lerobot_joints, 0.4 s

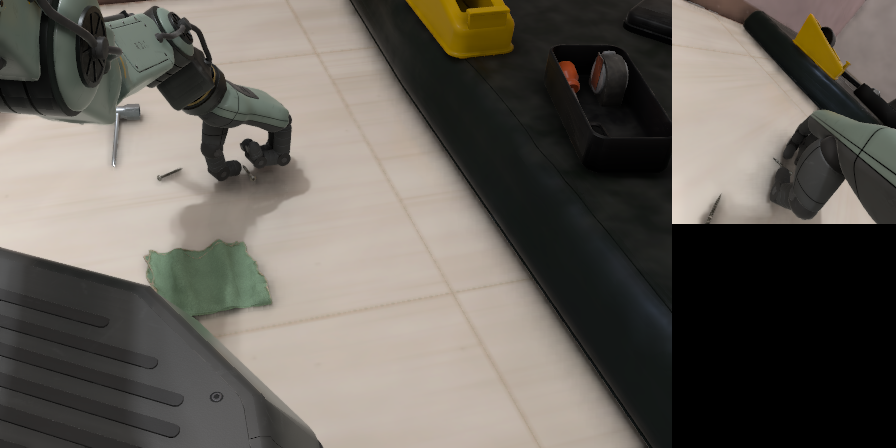R joints -13 31 38 -37 -49 70, 721 65 5, 0 0 -100, 80 -59 0, 7, tips 23 38 129, 24 75 130, 8 52 90, -14 48 80. Torso joints 8. Camera -148 -321 684, 75 22 -63, 31 -95 3
{"j1.pos": -13.0, "j2.pos": 30.6, "j3.pos": 38.1, "j4.pos": -37.2, "j5.pos": -49.1, "j6.pos": 69.5, "grip.pos": 6, "thumb_x.pos": 22.6, "thumb_y.pos": 38.1, "thumb_z.pos": 128.6, "index_x.pos": 24.0, "index_y.pos": 75.2, "index_z.pos": 130.1, "middle_x.pos": 7.5, "middle_y.pos": 52.3, "middle_z.pos": 89.5, "ring_x.pos": -13.7, "ring_y.pos": 47.9, "ring_z.pos": 79.8, "t1.pos": 7.8}

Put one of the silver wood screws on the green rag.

{"j1.pos": -13.0, "j2.pos": 32.5, "j3.pos": 32.6, "j4.pos": -39.3, "j5.pos": -46.2, "j6.pos": 72.7, "grip.pos": 6, "thumb_x.pos": 22.4, "thumb_y.pos": 37.9, "thumb_z.pos": 128.8, "index_x.pos": 23.9, "index_y.pos": 75.4, "index_z.pos": 130.2, "middle_x.pos": 7.4, "middle_y.pos": 52.3, "middle_z.pos": 89.6, "ring_x.pos": -13.7, "ring_y.pos": 47.9, "ring_z.pos": 79.9, "t1.pos": 7.8}
